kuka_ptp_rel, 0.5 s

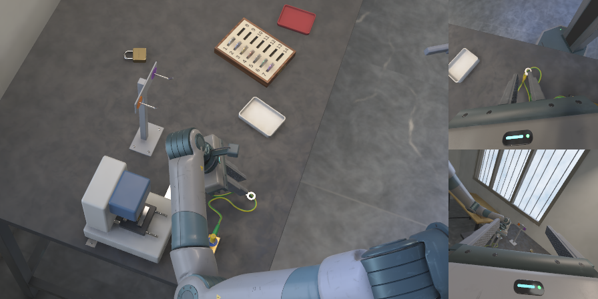R joints 41 21 -9 113 -80 75 -47, 574 -48 501, 9 99 -7, 95 -6 32, 128. L joints 18 40 -15 91 -103 96 -84, 510 319 42, -11 -54 -84, -98 20 0, 26. Torso joints 825. Camera -175 700 1671, 43 -20 -88, -30 -95 7

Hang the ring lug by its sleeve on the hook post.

L: PTP_REL {A1 -0.39, A2 -0.55, A3 -0.80, A4 -1.19, A5 -0.71, A6 -1.34, A7 -1.02}
